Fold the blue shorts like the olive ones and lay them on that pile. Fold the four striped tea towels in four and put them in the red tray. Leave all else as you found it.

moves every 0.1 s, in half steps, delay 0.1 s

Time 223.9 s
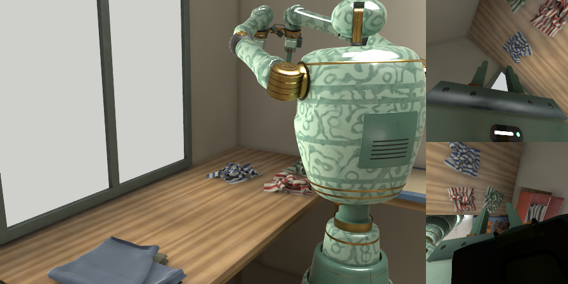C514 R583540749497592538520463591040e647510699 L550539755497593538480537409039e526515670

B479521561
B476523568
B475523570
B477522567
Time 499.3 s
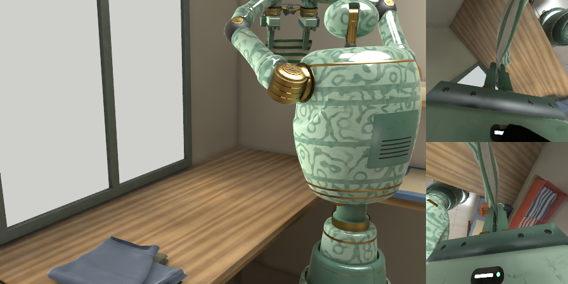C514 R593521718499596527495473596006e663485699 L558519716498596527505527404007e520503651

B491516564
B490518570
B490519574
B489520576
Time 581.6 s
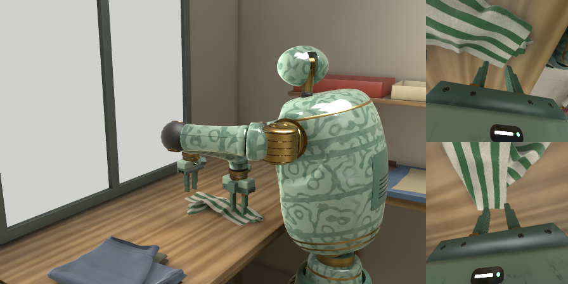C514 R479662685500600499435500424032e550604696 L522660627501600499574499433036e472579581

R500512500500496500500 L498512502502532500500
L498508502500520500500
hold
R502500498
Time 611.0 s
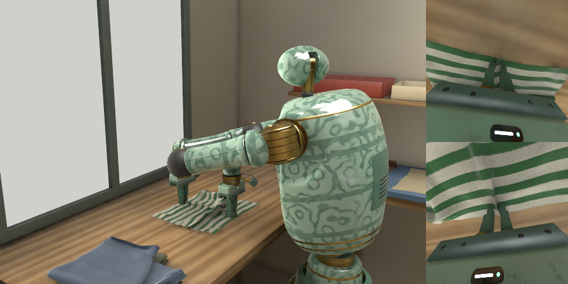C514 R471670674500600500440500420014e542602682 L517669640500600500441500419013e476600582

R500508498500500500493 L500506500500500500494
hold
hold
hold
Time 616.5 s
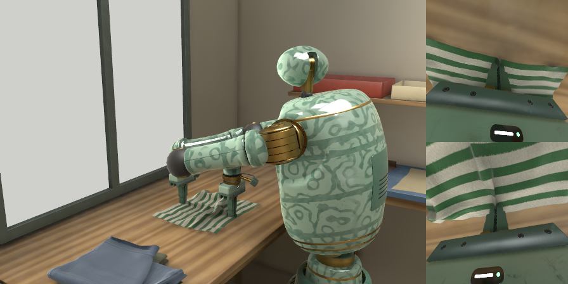C514 R471670673500600500440500420004e542602682 L517668639500600500441500419003e476599582

R502466500 L514466492
R502460502 L518460491
R502458502 L518456491
R502456502 L518456489
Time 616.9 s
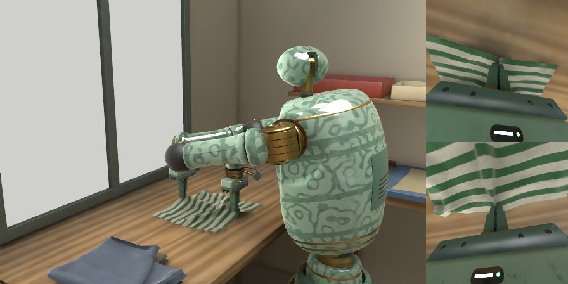C514 R471663674500600500440500420003e542599685 L520661638500600500441500419002e475594582

R500456504 L518456489
R504456504 L518456489498502500500
R518454509500510500500e511474538 L514454488498510498500
R537452517498518500500 L510452486500518498500
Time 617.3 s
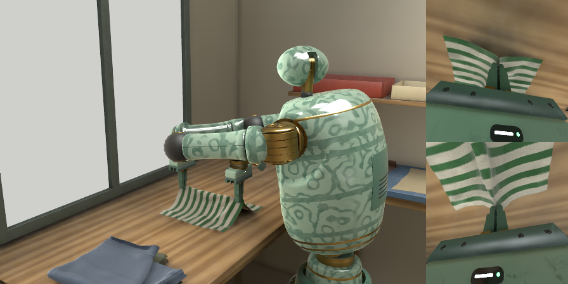C514 R471654675500600500441500420003e542595688 L524652636500600500440500420002e474587584

R545452522498522498500 L506452486500524500500
R547450522498524498500 L504452486500524500500
R547452520500524498500 L504450486500524500500
R547450520500524498500 L505450484500524500500
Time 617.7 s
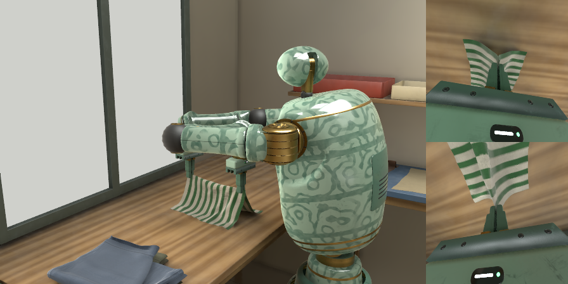C514 R479643679499600499429499429003e549589700 L525642633500600500429500430002e473580583

R547450522500524498500 L505450484498524500500e498472492
R547450522498526498500 L505450484498524500500
R547450522500524498500 L504452486500522500500
R549454520500524498500 L506454488500522500500
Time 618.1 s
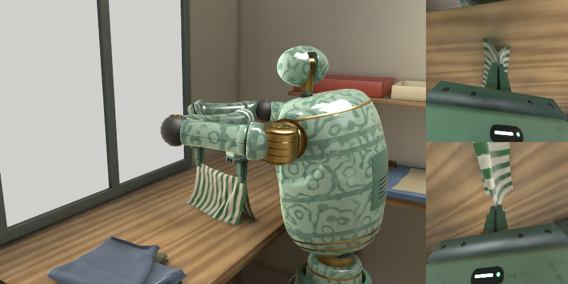C514 R489633683499600500418499443003e556582710 L526631629500600500418500443002e472573581

R555468520500524498500 L510468494500524500500
R563486520500524498500 L514484500500524500500
R567494520498524498500 L516494505500522500500
R567494520498524498500 L514494506500522500500
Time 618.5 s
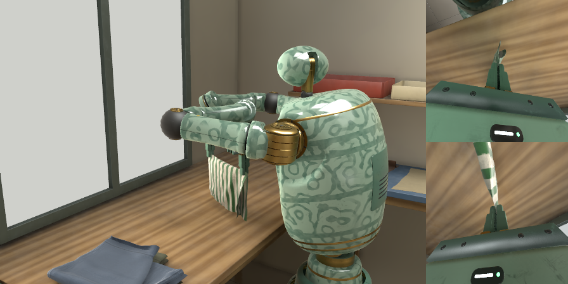C514 R500626687500600500410500457003e565576718 L528624628500600500409500458002e473569581

R567494518500524498500 L514494506500522500500
R567494518500524500500 L516494505500522500500
R567494518500524500500 L516494505500524500500
R569494520500524498500 L516494505500524500500
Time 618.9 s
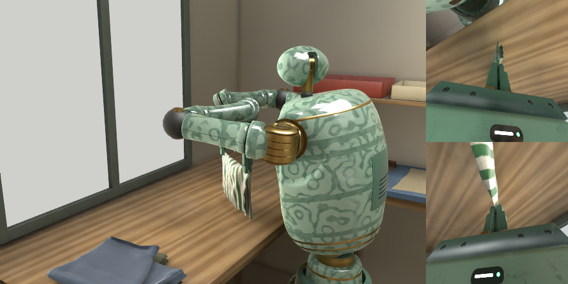C514 R514625691500600500404500473003e578574725 L531623629500600500404500473002e474569584

R569494520500522498500 L516494503500522500500
R567494518498522498500 L516494503500522500500
R567494518498524498500 L516492505500524500500
R563496518500522498500 L514492506500522500500
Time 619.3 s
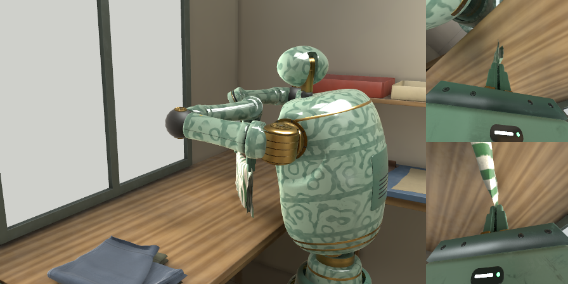C514 R528623695500600499401500489003e591572730 L534622630500600499400500490002e476570588

R540496511500514500500 L508496502500514500500
hold
L500500498
hold
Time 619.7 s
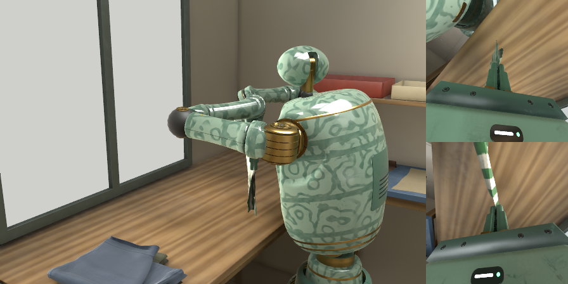C514 R536623698500600499400500500003e600571732 L536621631500600499400500501002e476570590

hold
hold
hold
hold
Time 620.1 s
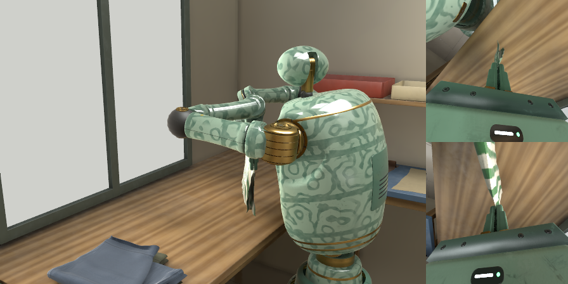C514 R536623698500600499400500500003e600571732 L536621631500600499400500501002e477570590

R502500500
hold
hold
hold
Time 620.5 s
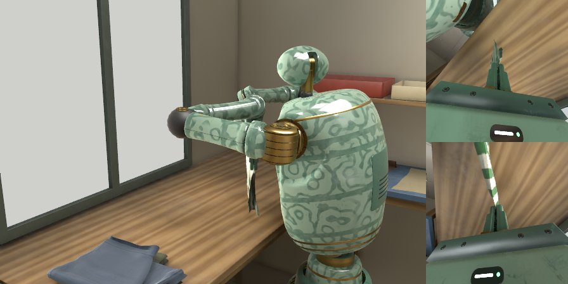C514 R536623698500600499400500500003e600571732 L536621631500600499400500501002e477570590

hold
hold
hold
hold
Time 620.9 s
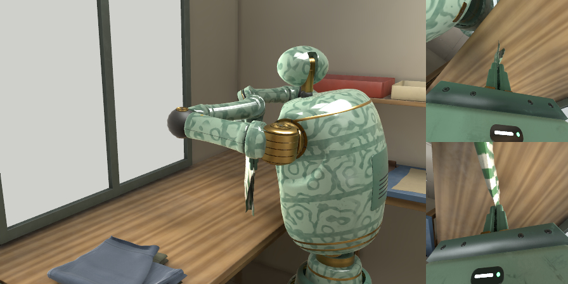C514 R536623698500600499400500500003e600571732 L536621631500600499400500501002e477570590

hold
hold
hold
hold
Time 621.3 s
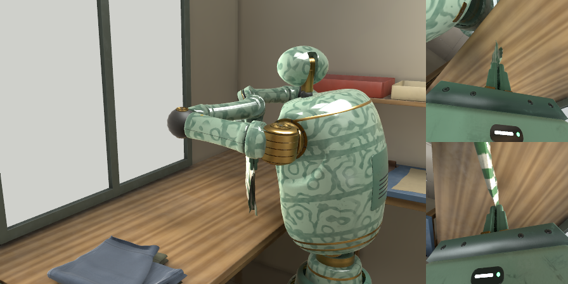C514 R536623698500600499400500500003e600571732 L536621631500600499400500501002e477570590

hold
hold
hold
hold
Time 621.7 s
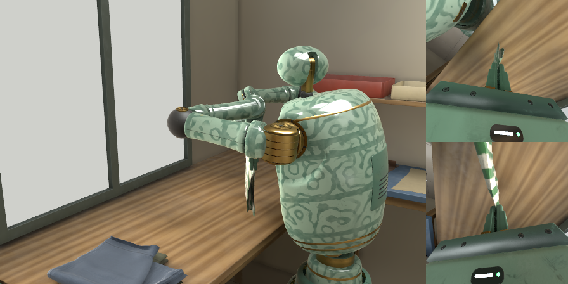C514 R536623698500600499400500500003e600571732 L536621631500600499400500501002e477570590

hold
hold
R480524499 L480524499
R456546500 L458548499
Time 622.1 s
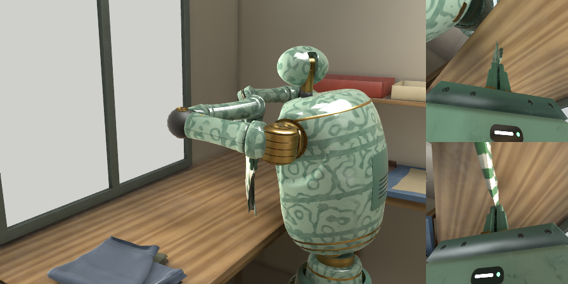C514 R536623698500600499400500500003e600571732 L536621631500600499400500501002e477570590

R440552500502500496500 L442554498500500496500e476570453
R436540500502500496500 L436542498502500494500
R434536498502502496500 L436538498502500494500
R436536498500502494500 L436538498500500496500
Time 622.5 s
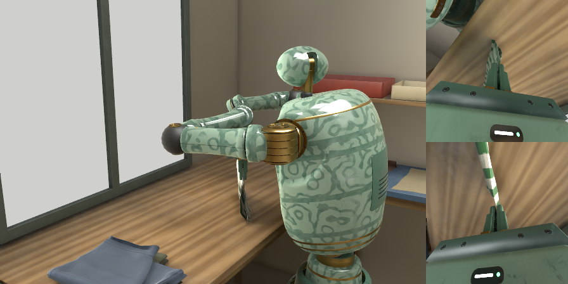C514 R525633698503600499400503500003e589576730 L525631631503600499400503501002e472582580

R440540500500500494500 L440540500500500496500
R444544500502500496500 L446542500500500494500
R446544500502500496500 L448544498502500494500
R448542500502500496500 L448544498502500494500
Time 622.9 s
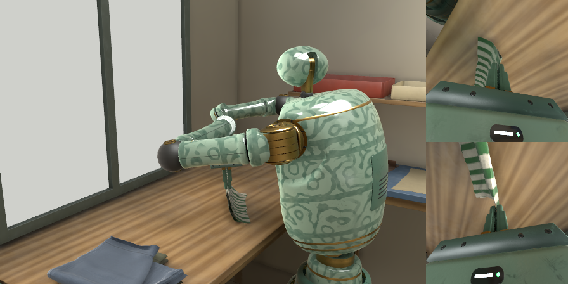C514 R512641697508600499400508500003e575581724 L512639631508600499400508501002e470592570

R448544500500500494500 L450546500500500494500
R446544502500500494500 L450546500500500496500
R446544502502500496500 L448546500500500496500
R444546500502500496500 L446546498500500496500
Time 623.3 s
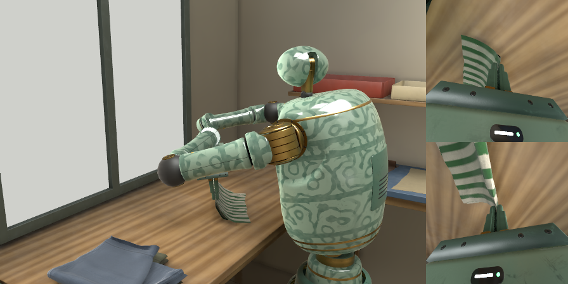C514 R501651697513599499401513500003e564587716 L501649631512599499401512501002e471601563

R444546500502500496500 L446546498502500496500
R444546500 L446548498502500496500
R448542502502500498500 L452542500500500496500
R452538502502500498500 L456538500500500496500
